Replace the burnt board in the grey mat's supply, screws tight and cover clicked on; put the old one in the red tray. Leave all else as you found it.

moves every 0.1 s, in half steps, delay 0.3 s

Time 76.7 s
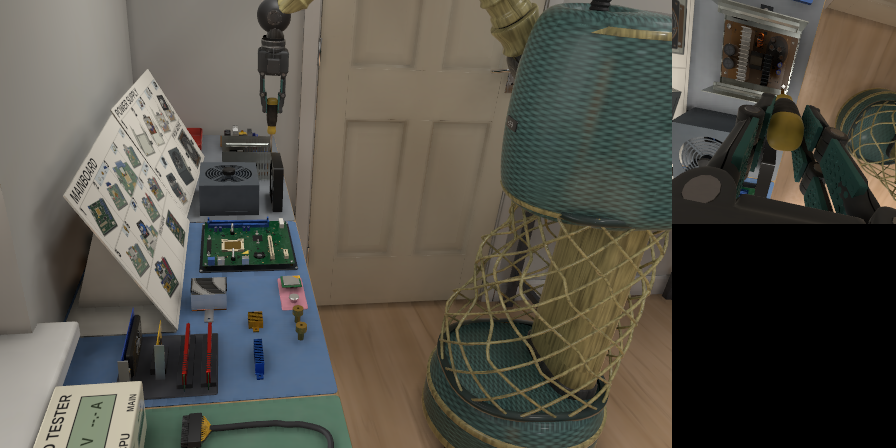C527 R462605632500600500600500502028e555472645

R502498496502606501500
R502498496501568503500
R500498500500526500500
R499498502500504500500
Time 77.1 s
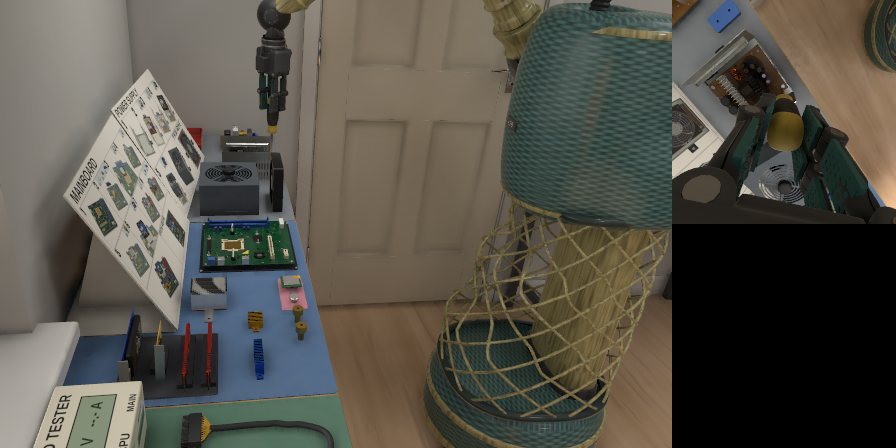C527 R462604632500600500567500426028e557474627

hold
R501500498500500500500
R504508500
R506518502
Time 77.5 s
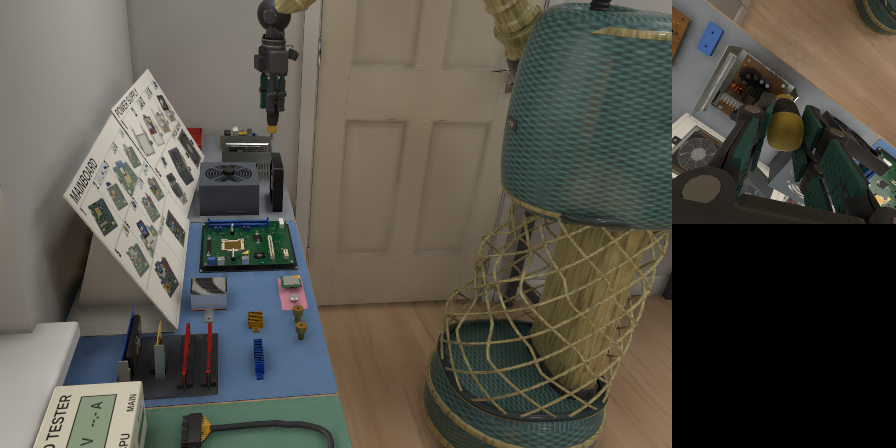C527 R462604632500600500551500414028e558476619

R504518502e492504510
R500512500
R500508500
R500506500500494500500
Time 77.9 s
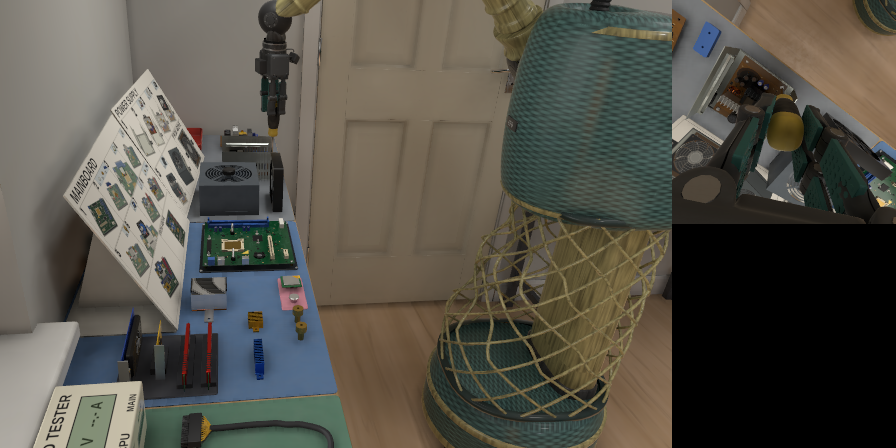C527 R463607632500600500550500414028e558476619

R500504500500456500500
R501502503498414499500
R500502506498394499500
R498502506496388498500e487490601
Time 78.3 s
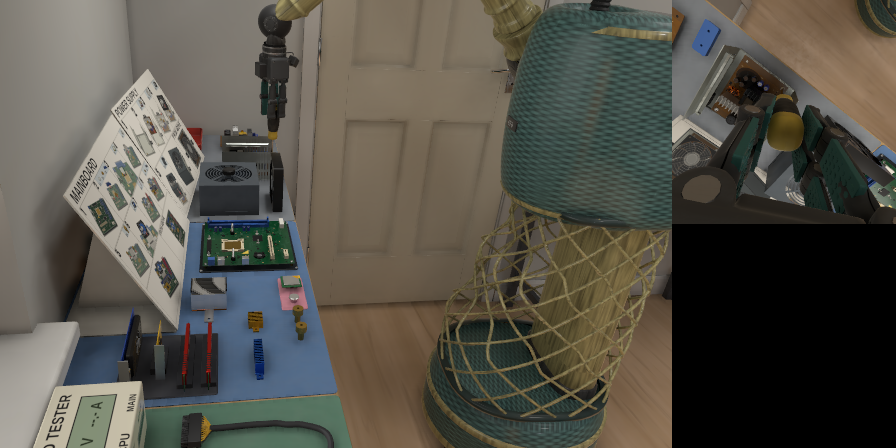C527 R463609632500600501562501422028e556476623

R497502503498386499500
R496504500498388499500
R496504500498388499500e484508597
R496504500498388499500
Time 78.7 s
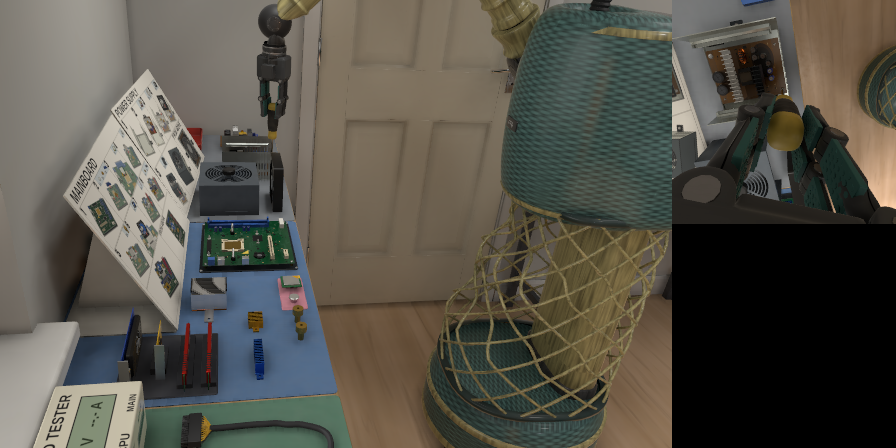C527 R462608633500600501599500483028e555474636

R496504498496388498500
R497504497496388498500e483522595
R500504496496388498500
R502504496496388498500
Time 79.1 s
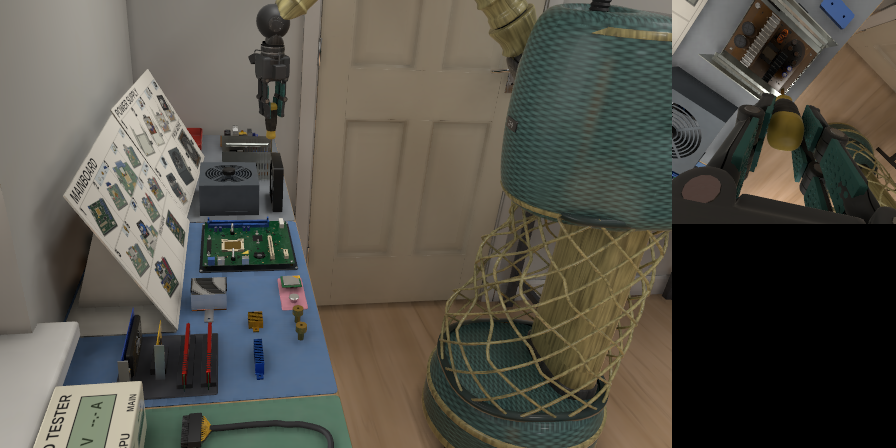C527 R461608633500600501578499563028e552475655

R502506496496386498500e485536589
R503506497496386498500
R503506499494388498500
R503506499495388496500e486548581
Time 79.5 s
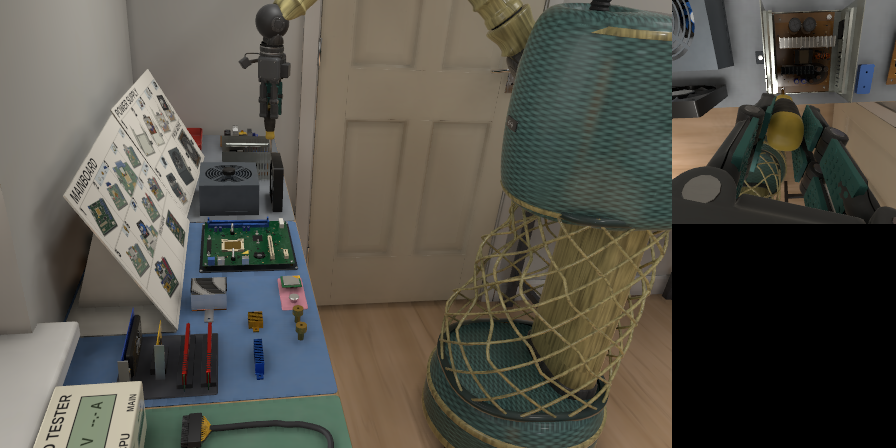C527 R461608632500600502503498600028e549479672

R503506499497388497500
R503506499497388497500e486550570
R503506499497388497500
R502506501497386497500
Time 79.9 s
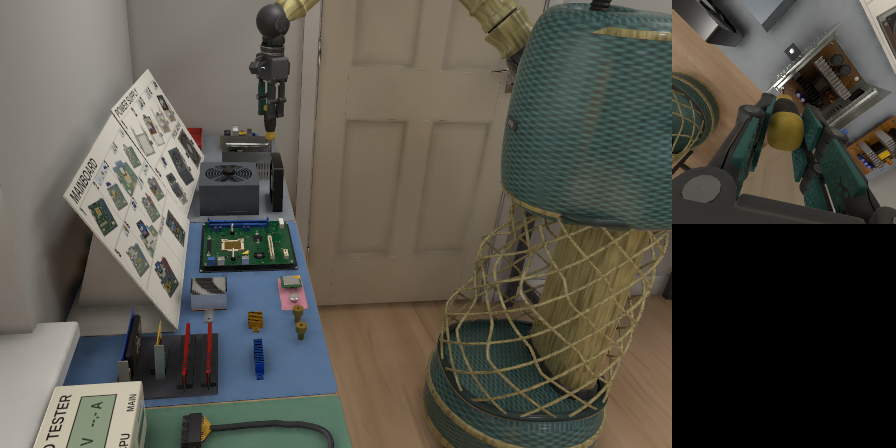C527 R461608632499600501426498568028e547487688

R501506498499390497500e488550549
R501506498499394497500
R501506498498430499500
R503506499498472499500
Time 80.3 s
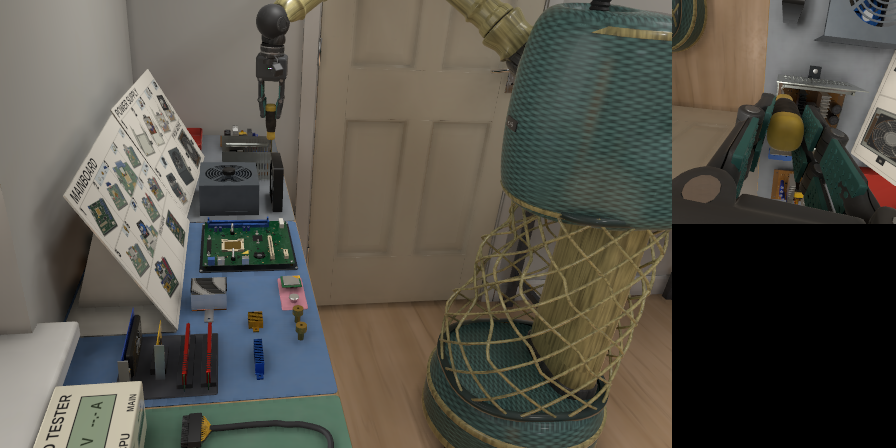C527 R461608632499600501401499489028e544496700

hold
R501506498
hold
R500498500
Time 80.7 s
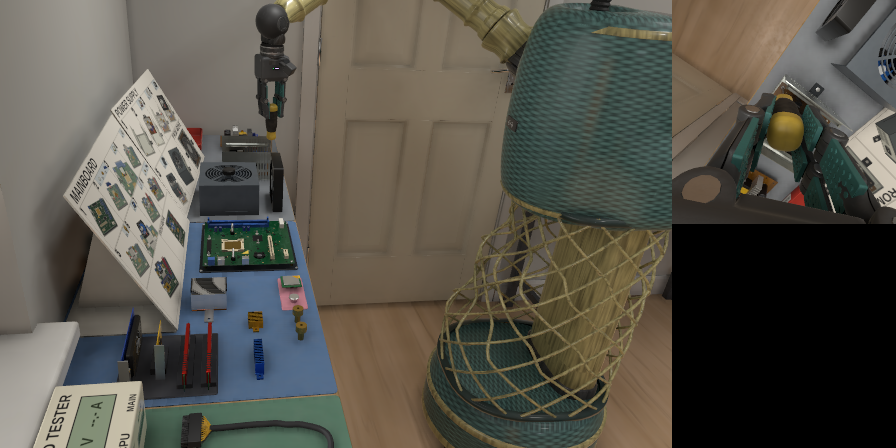C527 R461608632500600501414500449028e543502706

R503488499498504499500
R503484499500538500500
R502490501502580501500e509470478
R502494501502604501500e509464467
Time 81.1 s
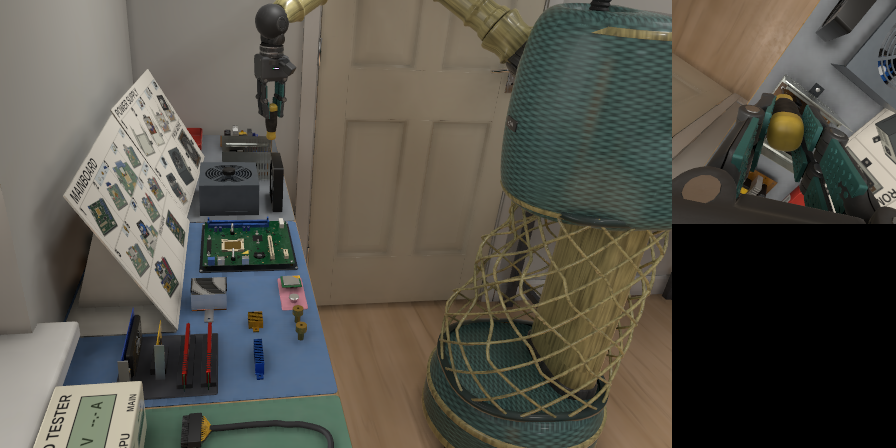C527 R461607632500600500414500449028e543503706

R502498501502612501500
R502496501502612501500
R502496501502610501500e512458451
R503496499500612500500
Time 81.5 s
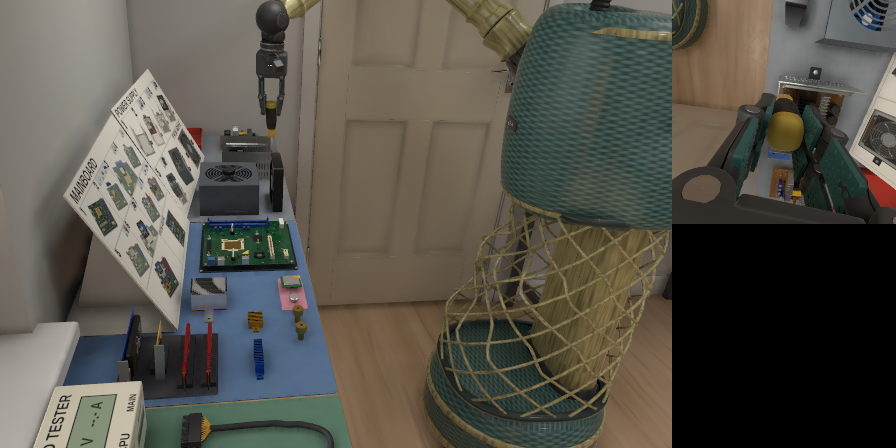C527 R461606632500600500400500508028e545497702

R502498501500614500500
R500496500502612501500e514460434
R501494498502612501500
R500496500502612501500
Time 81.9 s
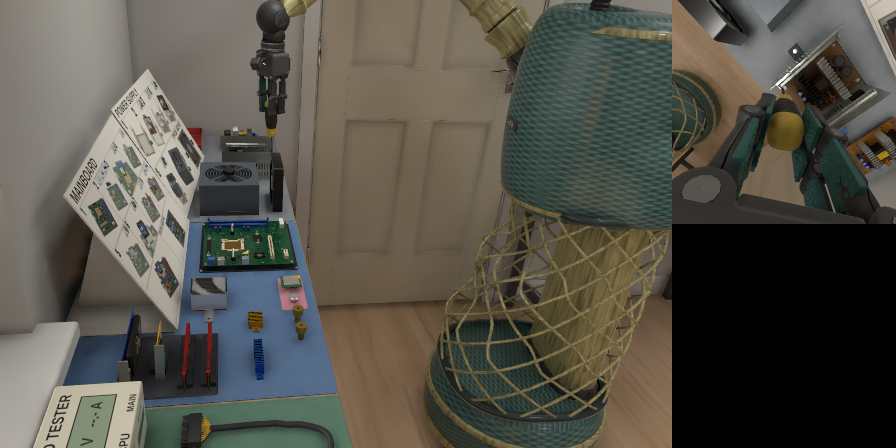C527 R461606633500600500441500581028e547487690

R499496502502612501500e511470425
R500496500502610501500
R502496501500612500500
R502496501502612501500
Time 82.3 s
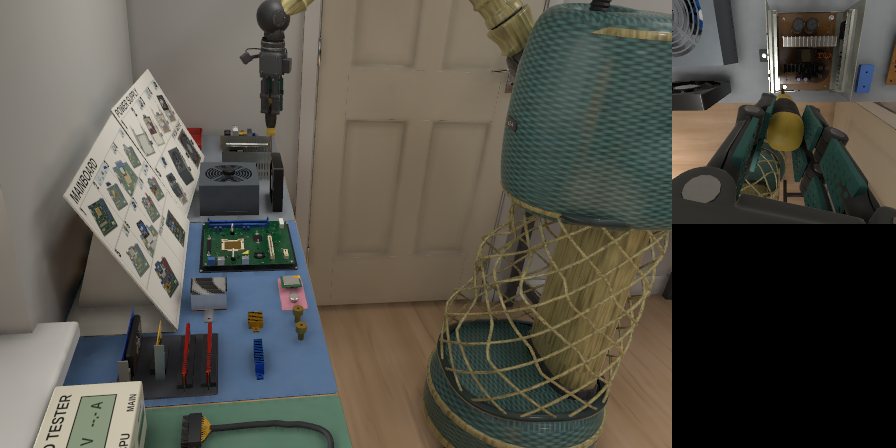C527 R461605633500600500522500598028e550479675

R502496501502612501500e514484417
R504496502502612501500
R504498502502610501500
R503498499502612501500
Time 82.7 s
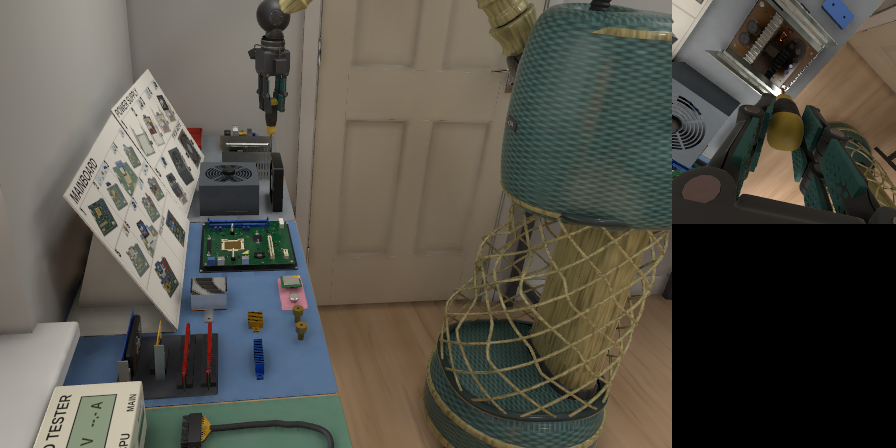C527 R462605633500600500588500547028e553474657

R504496495501612503500e513504417
R504496495501612503500
R503496499500610500500
R500496496500576500500
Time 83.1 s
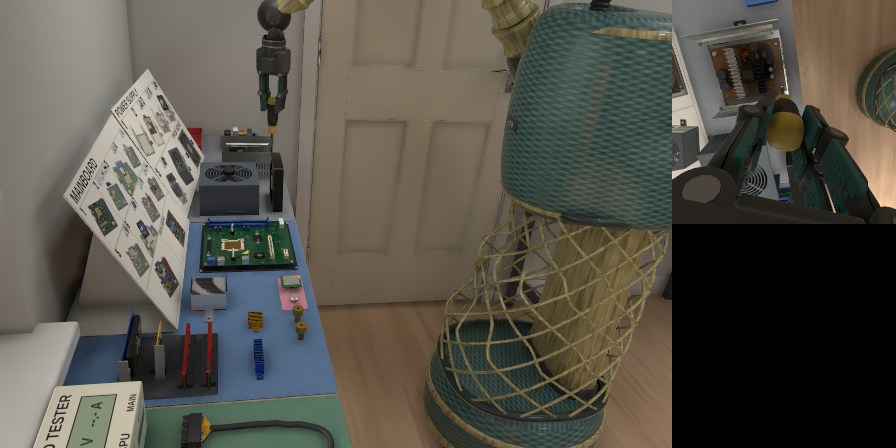C527 R462604633500600500593500464028e556472638

R500500496502530501500
R502500501500506500500
hold
R500500500500500500500
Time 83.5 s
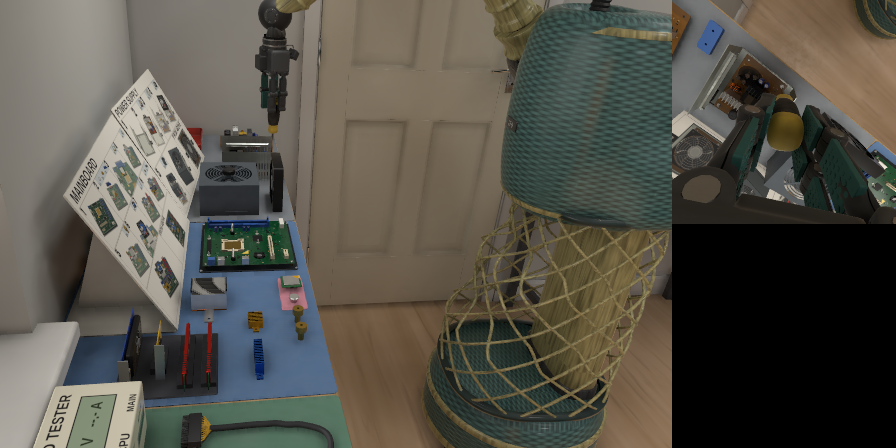C527 R462604632500600500552500414028e559475622

R498508499
R498516499
R499518502
R500514500
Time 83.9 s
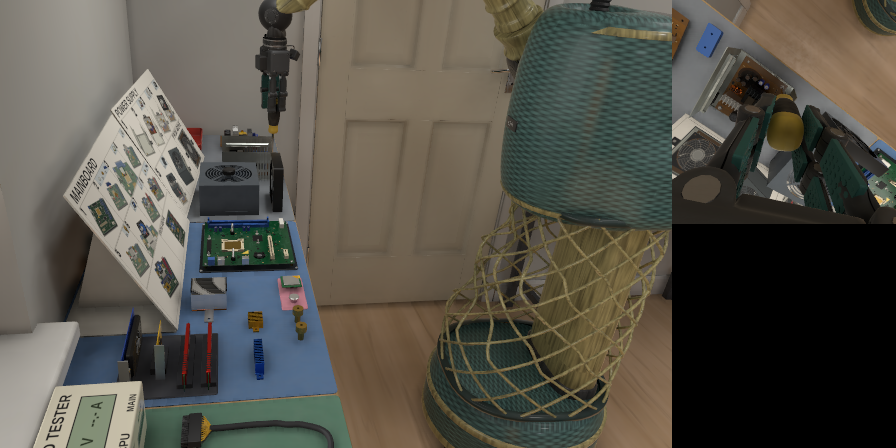C527 R463604632500600500551500414028e559475621

R501510498
R501508498
R499504502500468500500
R500504504498424499500
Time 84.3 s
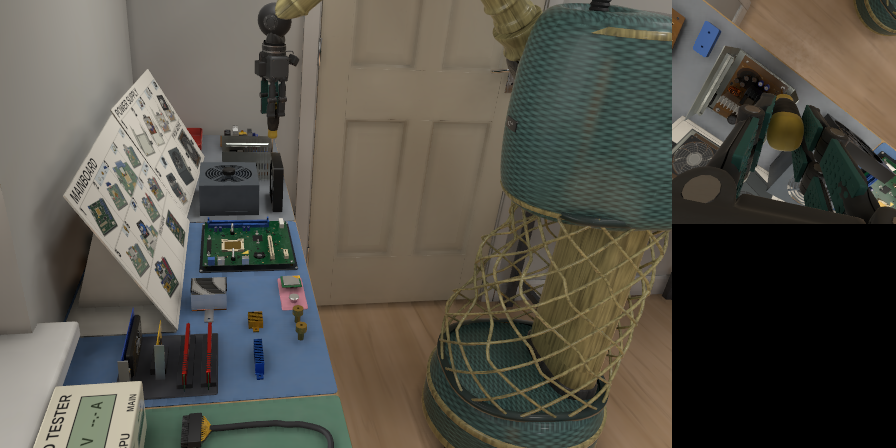C527 R462608632500600500551500414028e557477621

R500504506498400499500e488484588
R498504506498394499500
R497504503498392499500
R496504500498390499500
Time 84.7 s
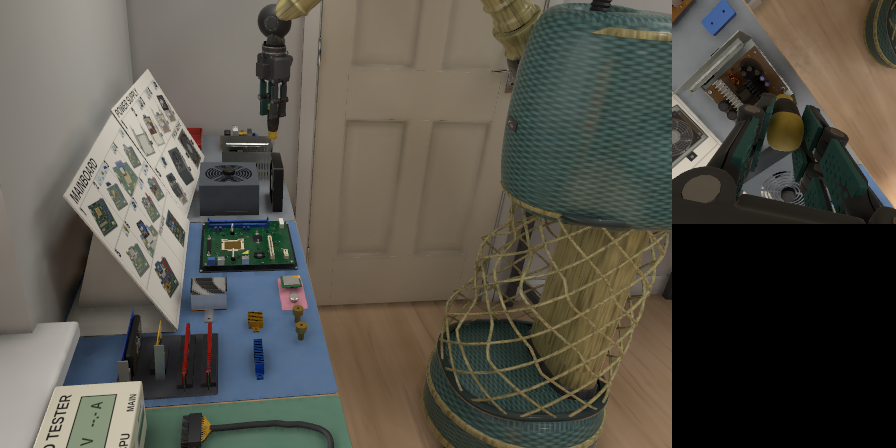C527 R462608632500600501578500438028e556476626

R496504500498392499500e486506592
R496504500498392499500
R498506499497392501500
R499506497497392501500e486518592
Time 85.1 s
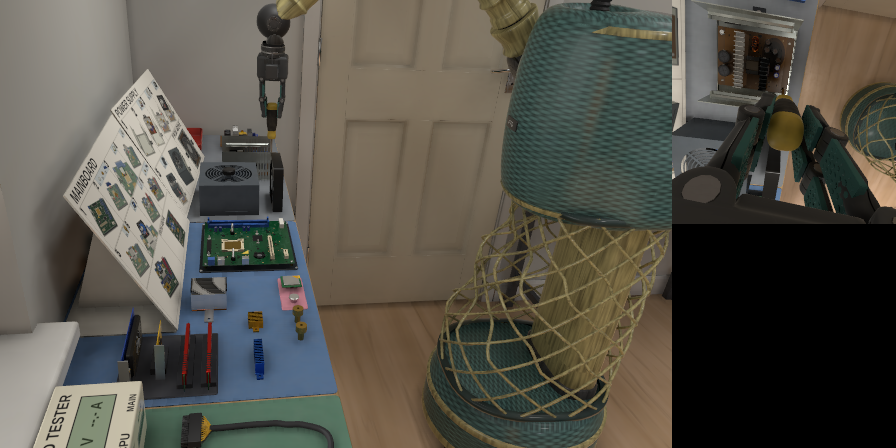C527 R462608633500600501599500515028e553474644

R500506496496392498500
R499506497496392498500
R501506498496394498500
R502506496496392498500e486536583
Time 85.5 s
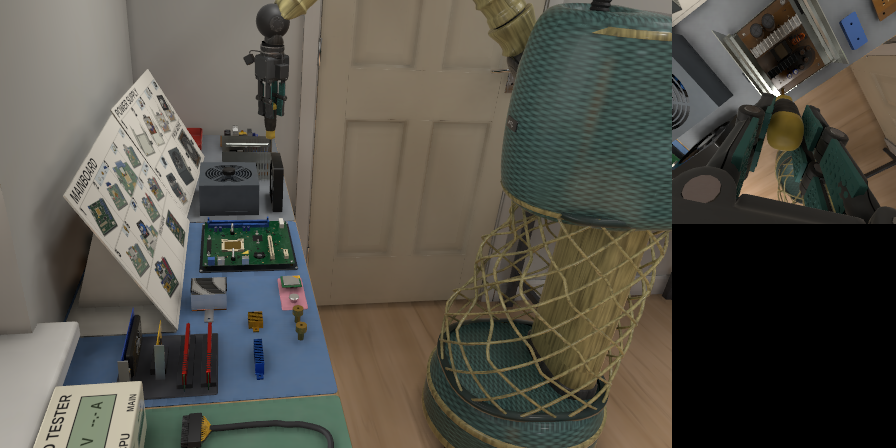C527 R461608633500600502557499582028e551476662

R502506496496392498500
R503506499497392497500
R503506499497392497500e486546576
R503506499497394497500
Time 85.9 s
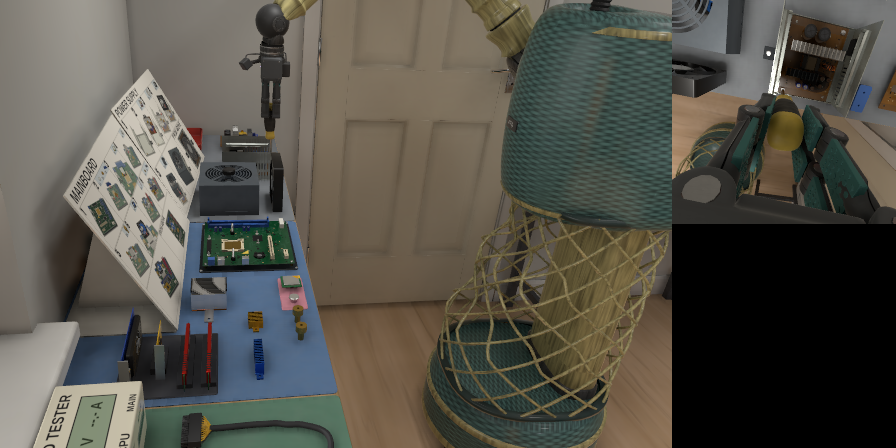C527 R461608632499600502480498598028e548482678

R502506501496424498500
R502506501498468499500
hold
hold
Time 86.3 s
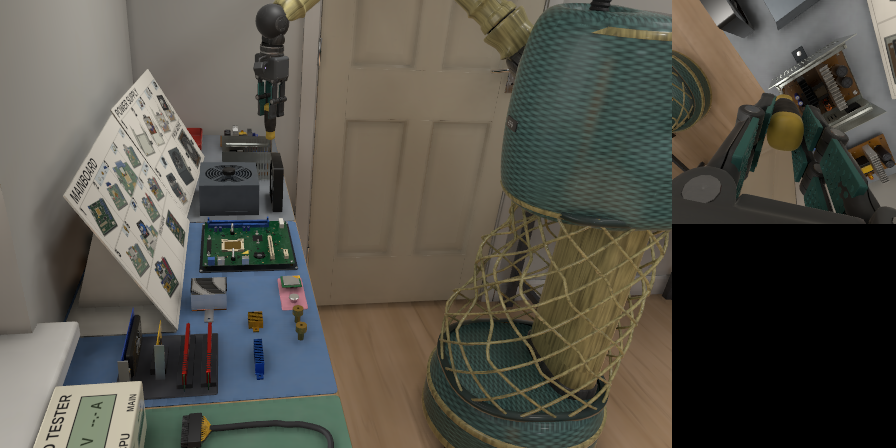C527 R461608632500600501417499556028e546490692

R500486500498512499500
R500466500498530499500
R502446501500562500500e522462477
R501440498503590499500e527450459
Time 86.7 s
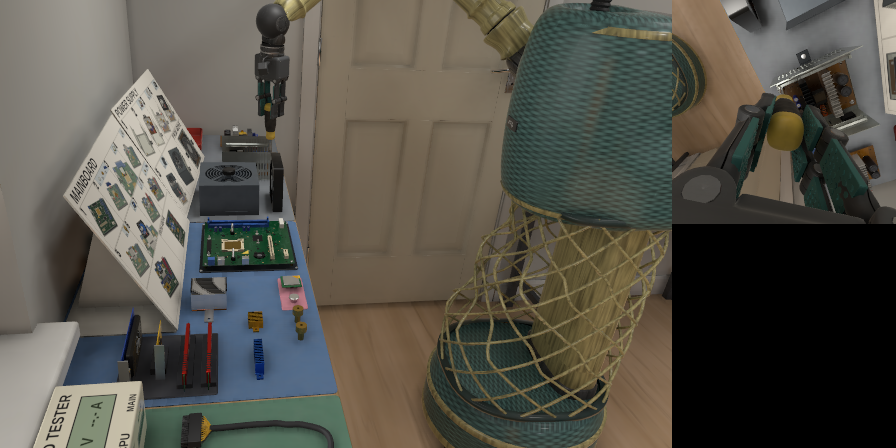C527 R461608632499600501414499551028e546491694

R490446503502602501500
R476458512502602501500
R456474523500604500500
R440486530500604500500e486500445
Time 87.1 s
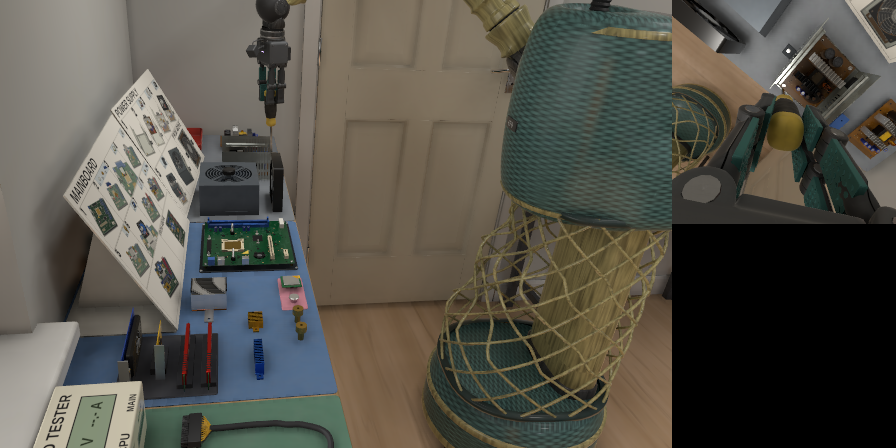C527 R461597632500600500452500587028e550484690

R433494533502604501500e476512447
R434498536502604501500
R435498532501604503500
R436500530501602503500
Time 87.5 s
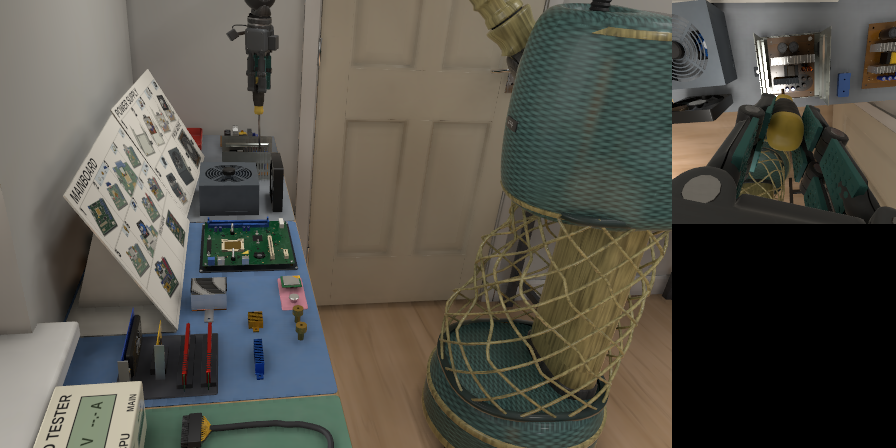C527 R450592638500600500528500596028e551479677

R436504530502604501500e466534445
R438508529502604501500e464540451
R452514522504604502500e470536451
R471518512504602502500e480526449
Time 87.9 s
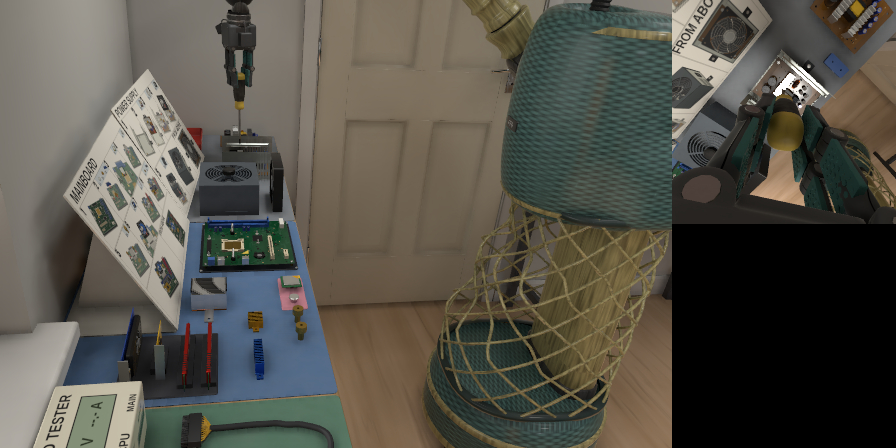C527 R436592645500600499588500547028e545484664

R487522505501602503500
R497526501501598503500
R502524501502580501500
R502516501502558501500
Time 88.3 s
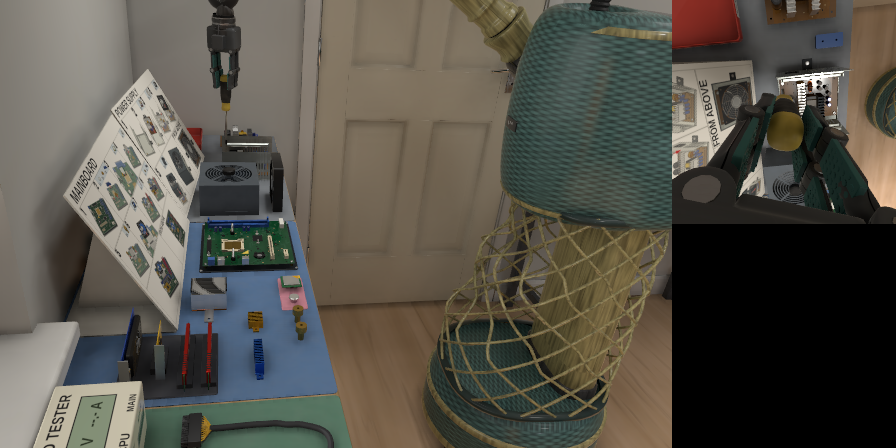C527 R427595649501600500595500470028e538492654

R502508501500532500500
hold
hold
hold
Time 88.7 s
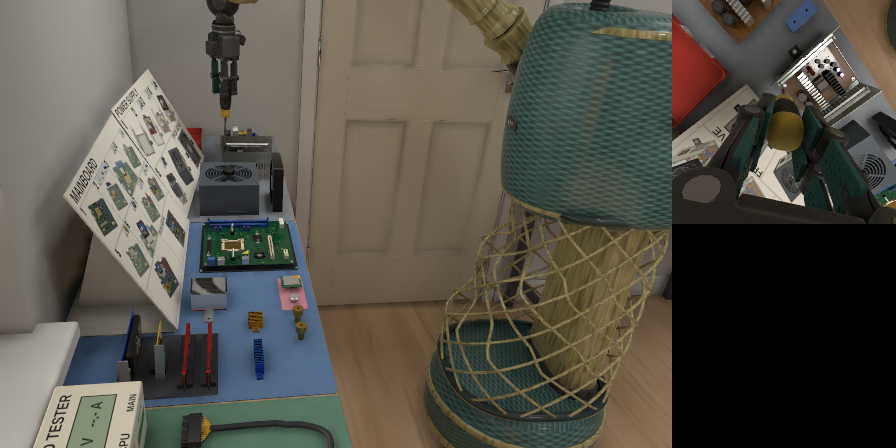C527 R426600649500600500566500425028e537494644

R503510497
R506522496
R505526498
R503520499
